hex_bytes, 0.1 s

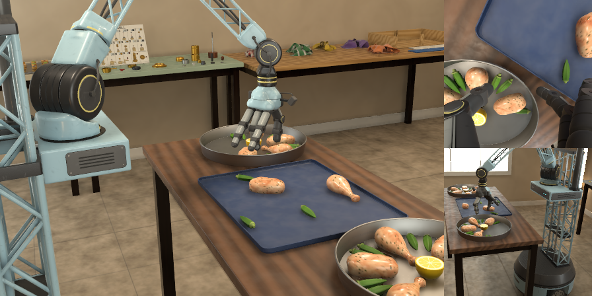R 124 516 1634, -2 100 -3, -62 -4 -78, 87, tips 0 -62 176, 30 123 159, 0 48 177, -30 124 157. Base. Camera 604, -1 31 95, 100 3 0

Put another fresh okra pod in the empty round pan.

8048938177F47EC7DD8BE80081E7FF8008008008007DB7C2800800800800800800
